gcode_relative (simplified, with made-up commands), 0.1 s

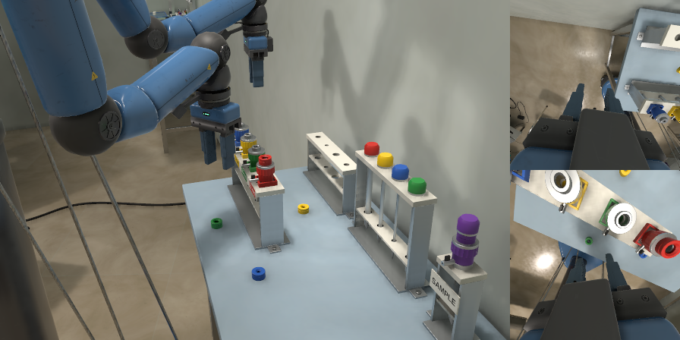R 330 47 167, 1 -1 -100, 62 -79 1, 40. L 505 411 226, -1 0 -100, -7 -100 0, 40. Base. Camera 192 -887 584, 20 88 -43, 97 -24 -4

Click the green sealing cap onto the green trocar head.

T1 G91 G1 X-3.9 Y3.1 Z-23.1 A0.1 B-0.1 C1.1 S39.8
